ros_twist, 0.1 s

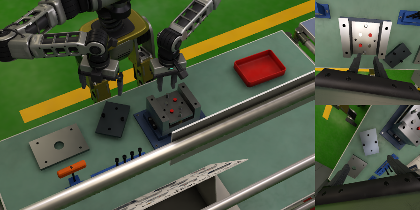R 378 -270 1142, 0 0 -100, 72 69 0, 110. L 450 -65 1089, 3 -4 -100, -27 -96 3, 36. Base. Camera 1295 -699 2374, -49 35 -80, 56 83 2

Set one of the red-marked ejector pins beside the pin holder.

right_twist: {linear: {x: 0.000, y: 0.000, z: 0.000}, angular: {x: 0.00, y: 0.00, z: 0.00}}
right_gripper: {position: 0.110}
left_twist: {linear: {x: 0.059, y: 0.060, z: -0.075}, angular: {x: 0.10, y: 0.10, z: 0.41}}
left_gripper: {position: 0.022}
cmd_vel: {linear: {x: 0.000, y: 0.000}, angular: {z: 0.00}}
